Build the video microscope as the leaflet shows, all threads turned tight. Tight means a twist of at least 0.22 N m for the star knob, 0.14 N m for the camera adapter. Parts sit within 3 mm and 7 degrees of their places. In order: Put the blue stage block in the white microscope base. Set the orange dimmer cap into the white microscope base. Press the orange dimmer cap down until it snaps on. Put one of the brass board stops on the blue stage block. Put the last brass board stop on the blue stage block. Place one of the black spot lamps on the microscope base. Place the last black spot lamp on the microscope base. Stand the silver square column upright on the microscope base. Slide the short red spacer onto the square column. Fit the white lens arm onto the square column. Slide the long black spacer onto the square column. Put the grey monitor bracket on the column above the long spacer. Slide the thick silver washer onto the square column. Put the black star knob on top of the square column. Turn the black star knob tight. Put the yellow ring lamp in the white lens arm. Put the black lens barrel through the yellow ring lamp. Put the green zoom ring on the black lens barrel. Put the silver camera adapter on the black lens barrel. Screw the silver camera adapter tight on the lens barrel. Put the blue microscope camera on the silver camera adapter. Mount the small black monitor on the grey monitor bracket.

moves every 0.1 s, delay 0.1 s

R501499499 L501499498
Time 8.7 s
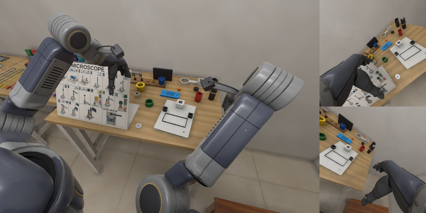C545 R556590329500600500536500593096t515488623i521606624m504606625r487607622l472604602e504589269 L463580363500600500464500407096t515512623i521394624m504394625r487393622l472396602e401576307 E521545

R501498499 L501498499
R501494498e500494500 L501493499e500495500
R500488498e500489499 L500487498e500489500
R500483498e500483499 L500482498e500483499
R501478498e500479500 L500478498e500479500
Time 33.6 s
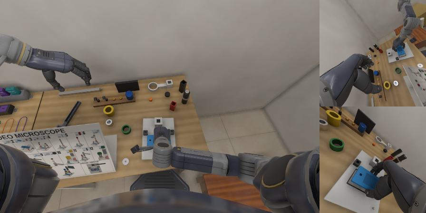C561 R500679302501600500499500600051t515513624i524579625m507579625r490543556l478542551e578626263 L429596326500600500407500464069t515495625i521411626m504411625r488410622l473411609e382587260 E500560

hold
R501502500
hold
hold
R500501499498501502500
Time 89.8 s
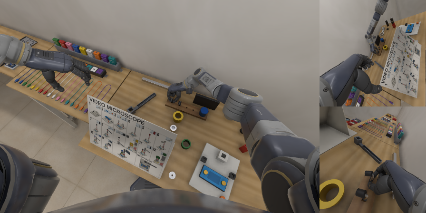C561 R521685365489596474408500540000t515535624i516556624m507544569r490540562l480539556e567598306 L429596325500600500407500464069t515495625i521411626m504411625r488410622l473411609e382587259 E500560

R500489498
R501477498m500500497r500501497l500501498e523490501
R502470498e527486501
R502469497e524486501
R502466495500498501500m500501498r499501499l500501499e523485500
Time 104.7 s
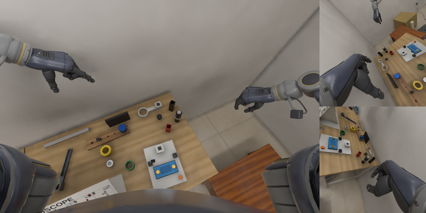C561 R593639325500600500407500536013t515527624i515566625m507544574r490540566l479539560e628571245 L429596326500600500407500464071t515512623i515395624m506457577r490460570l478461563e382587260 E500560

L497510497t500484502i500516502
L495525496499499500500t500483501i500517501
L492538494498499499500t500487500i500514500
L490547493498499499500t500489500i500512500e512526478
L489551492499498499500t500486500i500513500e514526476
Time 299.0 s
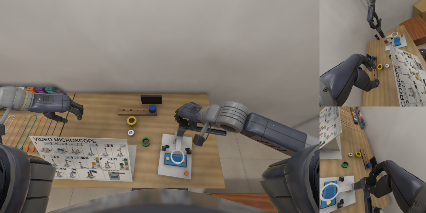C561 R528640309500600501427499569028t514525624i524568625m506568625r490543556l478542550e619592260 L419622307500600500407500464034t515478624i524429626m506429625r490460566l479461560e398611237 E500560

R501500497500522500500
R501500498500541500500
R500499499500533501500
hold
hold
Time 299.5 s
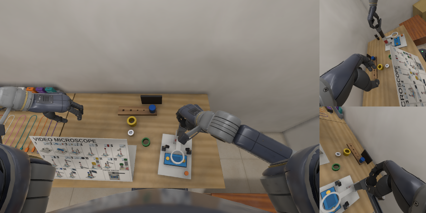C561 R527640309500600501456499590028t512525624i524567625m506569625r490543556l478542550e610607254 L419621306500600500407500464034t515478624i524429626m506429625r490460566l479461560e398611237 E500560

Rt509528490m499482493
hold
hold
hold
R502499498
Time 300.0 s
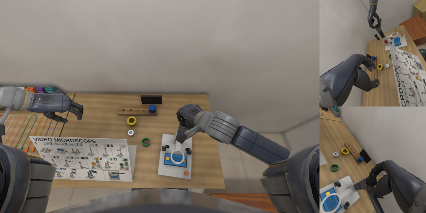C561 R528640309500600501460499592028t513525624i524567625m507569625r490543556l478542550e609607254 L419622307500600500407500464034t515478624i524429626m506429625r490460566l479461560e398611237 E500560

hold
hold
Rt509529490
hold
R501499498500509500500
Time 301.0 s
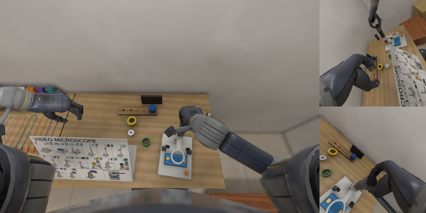C561 R528640309500600501489499599027t513526624i524566624m507569625r490543556l478542550e600616254 L419622307500600500407500464034t515478624i524429626m506429625r490460566l479461560e399611237 E500560

hold
R502499499501508500500
R502499499501524500500
R501499498500528500500t511529490e456527494
R501499498500517500500
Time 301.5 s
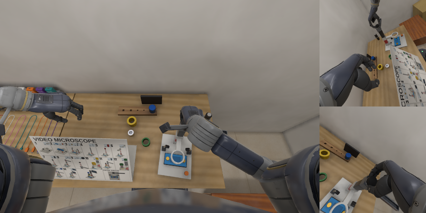C561 R528640309500600502504498600027t513526624i524565624m507569625r490543556l478542550e593620254 L419621307500600500407500464034t515478624i524429626m506429625r490460566l479461560e398611237 E500560

R502500498500506500500
Rt512529489m498481492
hold
R503499499
Rt509519494i498494498m499487495
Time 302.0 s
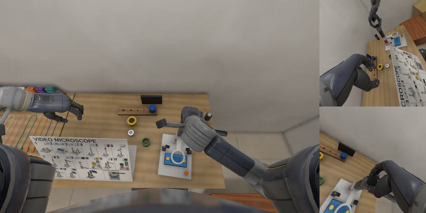C561 R528640309500600501518499598027t513526624i524565624m507570626r490543556l478542550e587624252 L419622306500600500407500464034t515478624i524429626m506429625r490460566l479461560e398611237 E500560

Rt502505499i500498499m500497499
Rt500499500i500501500m500501500
Rt500498500i500502500m500502500
Rt500497500i500503500m500503500
Rt501495500i500505500m500505500r500500501l500500501
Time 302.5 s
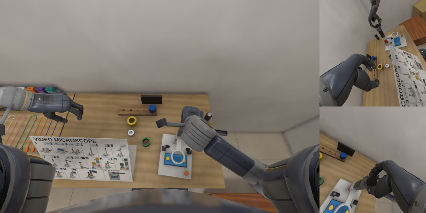C561 R528640309500600501519499598032t512523624i524567624m508572626r490543556l478542550e587624252 L419622307500600500407500464034t515478624i524429626m506429625r490460566l479461560e398611237 E500560

Rt502491501i500512501m499507500r500498504l501499503
Rt502493501i499511501r500499503l501497504
Rt502496500i499506500r500498506l501499504
Ri500501500r500499504l500499502
Rt501500500r500500504l500500502
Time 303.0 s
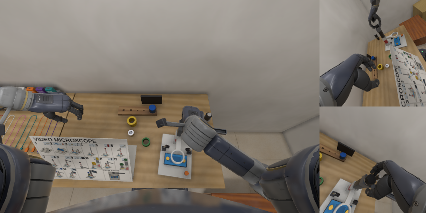C561 R528640309500600501519499598050t514515624i523579625m507579626r490541561l478540555e587624252 L419622307500600500407500464034t515478624i524429626m506429625r490460566l479461560e398611237 E500560

Rr500500502l500500502
Rr500500502
Rr500500502l500500502
Rm500499500r500500502
Rl501500502
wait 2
Rl500499501
R501500500
hold
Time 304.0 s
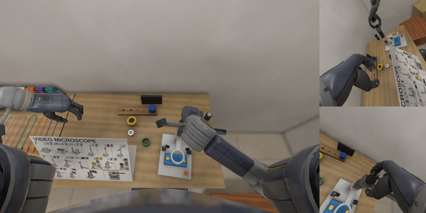C561 R528640309500600501519499598049t515515625i524579625m507579626r490541566l479539560e587624252 L419622307500600500407500464034t515478624i524429626m506429625r490460566l479461560e398611237 E500560

R500500499
hold
hold
R501487499 L507510504500503500500t500501500i500499500m500498501
R503476500500499500500 L514521510500507500500t500510500i500490500m500490501
R515478502500493500500 L520531516500510500500t500518500i500482500m500482500
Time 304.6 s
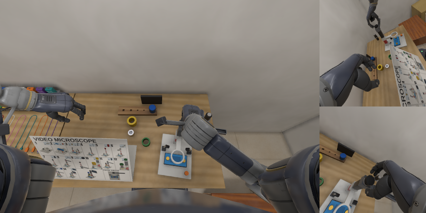C560 R528636309500600501519499598049t515515625i524579625m507579626r490541566l479539560e584625252 L421625308500600500406500467036t515479624i524428626m506428625r490460566l479461560e399612238 E500560

R528486505500486500500 L523536519500512500500t500518500i500482500m500483500
R541495508500480500500e560468478 L525537519500512501500e505505516
R548502508499476500500e564455460 L526537519501512501500e504503517
R550506507499474500500e556448452 L525537518501512500500e504503520
R549506507500474501500 L524537518501512500500m500499500e504502523
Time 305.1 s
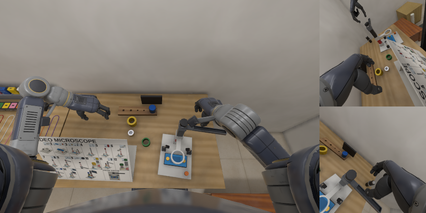C561 R544632313500600500490500600049t515515625i524579625m507579626r490541566l479539560e603614243 L432643318500600499401500486074t515498625i524408626m506409626r490460566l479461560e402615246 E500560

R549505508500475501500 L523538519501512500500
R549505510500475500500 L522538519501512500500
R549505511500475500500e519461491 L522539520501512500500
R549505511500475501500e511477500 L523538520501513500500
R549505510500474501500 L524537519500513500500
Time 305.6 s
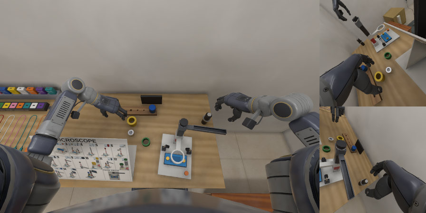C561 R573635319500600500442501581049t515515625i524579625m507579626r490541566l479539560e621587229 L446666330500600500401500512075t515498625i524408626m506408626r490460566l479461560e405616261 E500560

R548505509501474500500 L524537519500512500500
R546505509501474500500 L522538518501511500500
R544505509500475500500 L519538516501510500500
R536504507500479500500e506492529 L511533509501506500500
R526502505500485500500e504493523 L504525503
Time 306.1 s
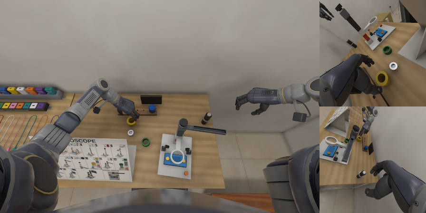C561 R599638324499600500411500546049t515515625i524579625m507579626r490541566l479539560e623584237 L457687340499600499406500533075t515498625i524408626m506408626r490460566l479461560e414613281 E500560

R514501501500492499500e502496514 L499513499
hold
L498499498
hold
hold
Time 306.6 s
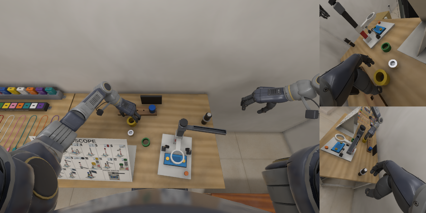C561 R604639325500600500407500537049t515515625i524579625m507579626r490541566l479539560e625582243 L458692340500600500406500534075t515498625i524408626m506408626r490460566l479461560e418613284 E500560

hold
R498499500 L499500500
hold
hold
hold
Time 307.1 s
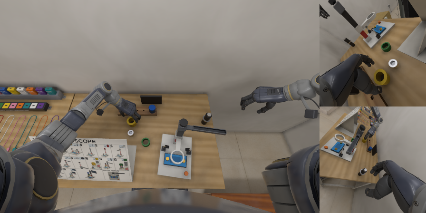C561 R604639325500600500407500537049t515515625i524579625m507579626r490541566l479539560e625582243 L458692340500600500406500533075t515498625i524408626m506408626r490460566l479461560e418613284 E500560

L498505499500501500500
L498512499
L499517499
L500519499501500499500t500496500i500502500m500504500
L500516499t500490500i500510500m500510500
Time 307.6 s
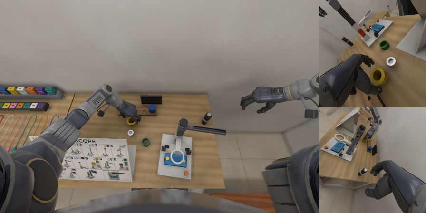C561 R604639326500600500407500537049t515515625i524579625m507579626r490541566l479539560e625582243 L457698340500600500406500534075t515498625i524408626m506408626r490460566l479461560e420613286 E500560

L499511498t500495500i499501500m500502500
L499505499t500499500i500500499m500502500
L499501499t500497500i500502500m500503500
Li500504500
Li500505500m500505500
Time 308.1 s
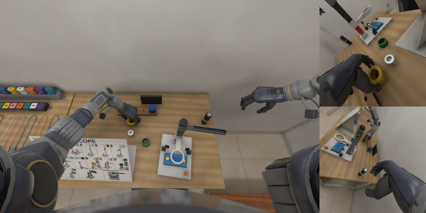C561 R604639325500600500407500537049t515515625i524579625m507579626r490541566l479539560e625582243 L457703340500600501406500534061t515491625i524414626m506416626r490460566l479461560e424613288 E500560

Lt500496500i500504500m500505500
Lt500496500i500504500m500506500
Lt500501500i500505500m500500499
Li500505500
Lt500497500i500501500m500503500
Lt501486499i499503499m500507499r500499498l500499498
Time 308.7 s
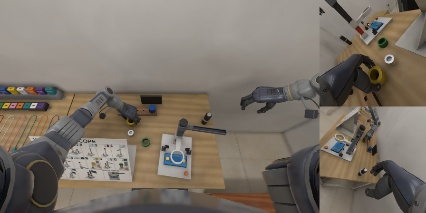C561 R604639326500600500407500537049t515515625i524579625m507579626r490541566l479539560e625582243 L457703340500600501406500534055t515490625i524420626m506419625r490460566l479461560e423613288 E500560

Lt501478497i499507499m500511498r500500497l501500497
Lt501477496i499510498m500511497r500500497l501500497
Lt501477496i499511499m500513497r500500497l501499497
Lr500500497l501500498
Li499511499r500500497l500500498
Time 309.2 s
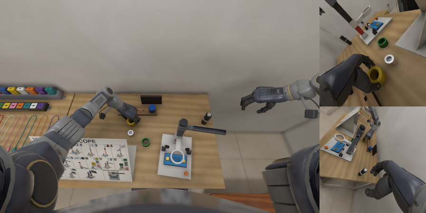C561 R604639326500600500407500537049t515515625i524579625m507579626r490541566l479539560e625582243 L457703340500600501406500534051t516487624i524421625m506421625r490460563l479461557e424613288 E500560

Lr500500497l500500498
hold
Lr500499497l500499498
L499499498
hold
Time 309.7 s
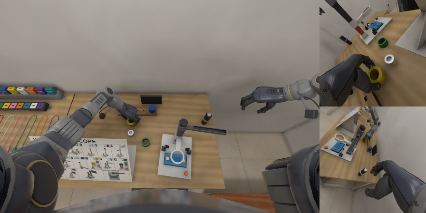C561 R604639325500600500407500537049t515515625i524579625m507579626r490541566l479539560e625582243 L457703340500600501406500534051t516487624i524421625m506421625r490459558l479460553e423613288 E500560

Lr499499499l500499499
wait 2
L499487499t500477496r500498499
L500475498e483498492
L501470492
L504470484500501500500
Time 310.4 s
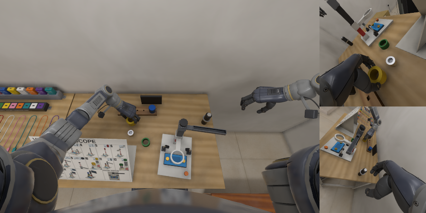C561 R604639325500600500407500537049t515515625i524579625m507579626r490541566l479539560e624582243 L457697340500600501406500534051t515487624i524421625m506421625r490457556l478458551e419613285 E500560

L508469473500502500500
L513469464500503500500
L516469460500503499500
L519469460499503499500e496508470
L524472462499503500500e499507476
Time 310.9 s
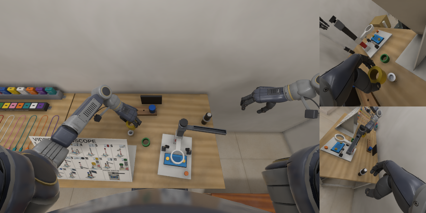C561 R604639326500600500407500537049t515515625i524579625m507579626r490541566l479539560e625582243 L463681325500600501407500538051t515487624i524421625m506421625r490457556l478458551e412618268 E500560

L530476464500503500500e505508480
L534480466500503499500e509509485
L538483468
L541485470499502500500
L542487472499502500500
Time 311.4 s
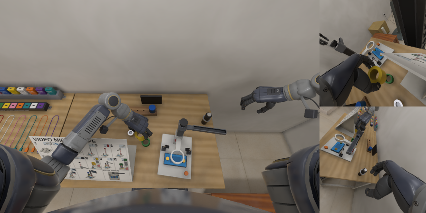C561 R604639326500600500407500537049t515515625i524579625m507579626r490541566l479539560e625582244 L480668306501600501409500542051t515487624i524421625m506421625r490457556l478458551e415623257 E500560

L543490473500502499500
L545491474500502499500
L545491475500502499500
L544491475500502499500
L543492476
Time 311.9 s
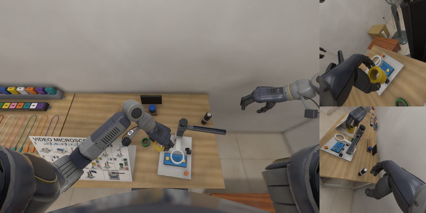C561 R604639326500600500407500537049t515515625i524579625m507579626r490541566l479539560e625582244 L504663292501600501411501545051t515487624i524421625m506421625r490457556l478458551e425627259 E500560

L539494478500501499500
L528501484
L517509490501501500500
L507514495
L501515498500500499500
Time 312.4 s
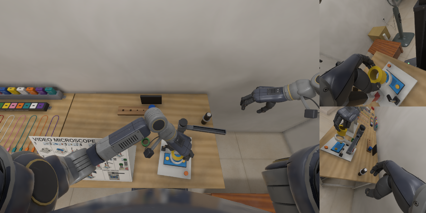C561 R603639326500600500407500537049t515515625i524579625m507579626r490541566l479539560e624582244 L522662283501600501412500547051t515487624i524421625m506421625r490457556l478458551e433628266 E500560

L499510499
hold
hold
hold
L499501500498498501500
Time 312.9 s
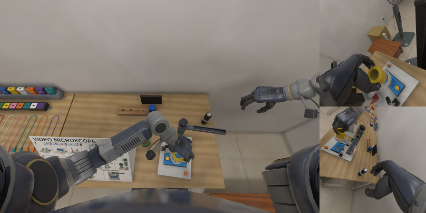C561 R603639326500600500407500537049t515515625i524579625m507579626r490541566l479539560e624582244 L523667283502600501412501547051t515487624i524421625m506421625r490457556l478458551e434628264 E500560

L498503501496496502500
L498504501496497501500
L499504500497499500500
L499503500498500500500
L499502500
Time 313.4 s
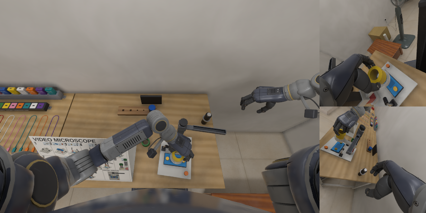C561 R603639326500600500407500537049t515515625i524579625m507579626r490541566l479539560e624582244 L523669283500600495410502544051t515487624i524421625m506421625r490457556l478458551e434628264 E500560

L499501500
L499500500
L499500500
L499500500
L498501499502500500500
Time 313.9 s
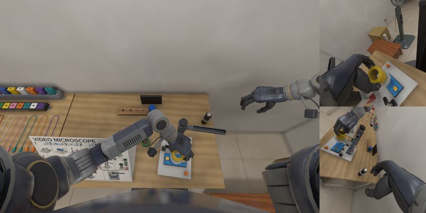C561 R603639326500600500407500537049t515515625i524579625m507579626r490541566l479539560e624582244 L523669284500600494410502544051t515487624i524421625m506421625r490457556l478458551e434628265 E500560

L498501497504500500500
L498501496505500499500
L499501496505500499500
L499502497
L499503497
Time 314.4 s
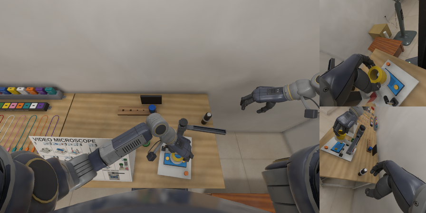C561 R603639326500600500407500537049t515515625i524579625m507579626r490541566l479539560e624582244 L523670283500600501410500544051t515487624i524421625m506421625r490457556l478458551e434629261 E500560

hold
hold
hold
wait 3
L498500499
Lt502477496
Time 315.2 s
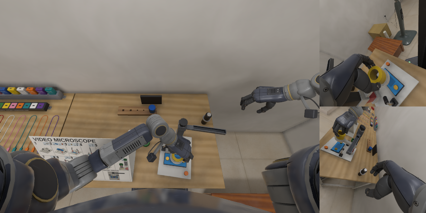C561 R603639326500600500407500537049t515515625i524579625m507579626r490541566l479539560e624582244 L523671283500600501410500544051t515487624i524421625m506421625r490457556l478458551e434629260 E500560

hold
hold
L499508498
L499516498
L498516499
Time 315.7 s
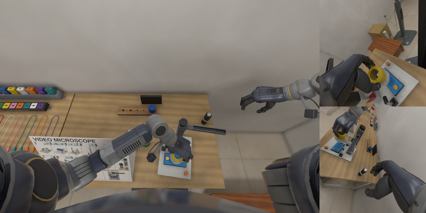C561 R603639326500600500407500537049t515515625i524579625m507579626r490541566l479539560e624582244 L523673283500600502410500544051t516487624i524421625m506421625r490457556l478458551e434629259 E500560

L498511499
L499505499
L499501499
hold
hold
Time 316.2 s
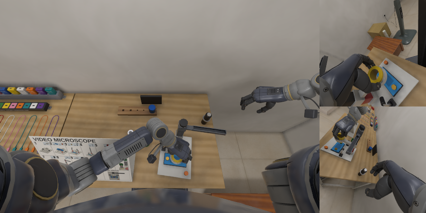C561 R603639326500600500407500537049t515515625i524579625m507579626r490541566l479539560e624582244 L523678283500600501410500544051t516487624i524421625m506421625r490457556l478458551e435630258 E500560

Lt500489499i499505500m500507499
Lt500499500i500501500m500501500
Lt500501500i500499500m500499500
Lt500502500i500497500m500497500
Lt500503500i500496500m500496500
Lt500507500i500492500m500491500r500501502l500501502
Lt500507500i500492500m500491500r500503503l500501504
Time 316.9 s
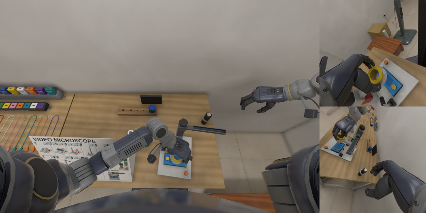C561 R603639326500600500407500537049t515515625i524579625m507579626r490541566l479539560e624582244 L523678283500600501410500544059t516491625i524417626m506417626r490457556l478459551e435630258 E500560

Lt499505500m500494500r500501505l500501503
Lt499502500r500501503l501502503
Lr500500502l501502503
Lr500500502l501501503
Lr500500502
